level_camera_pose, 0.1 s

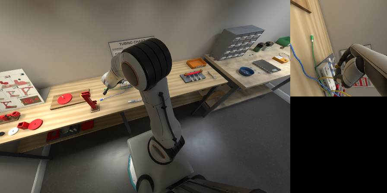R -220 616 640, 35 81 48, -65 -16 75, 0, tips 23 51 154, 26 79 156, 9 64 89, -14 61 79, -31 59 72. Base. Camera 1589, 0 81 59, 100 0 0
R445654410535581548435484575000t500500500i500500500m500500500r500500500l500500500 B500500500

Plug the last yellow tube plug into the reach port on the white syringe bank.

R454652415549569553437486577000t503513494i502488494l501500500
